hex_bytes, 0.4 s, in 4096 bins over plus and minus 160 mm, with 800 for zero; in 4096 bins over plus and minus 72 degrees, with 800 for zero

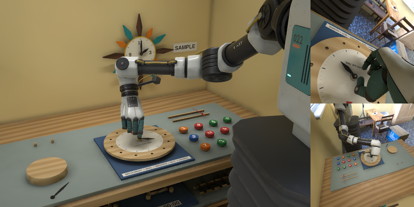R -62 526 1027, 0 100 1, 21 1 -98, 9, tips 18 30 106, 18 64 108, 7 43 73, -10 40 64, -21 40 57. Base. Camera 590, 0 37 93, 100 0 0

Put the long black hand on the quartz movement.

521A6D7D1805801AF1E788008008008008008008008008008008008007FA7FF814800800800
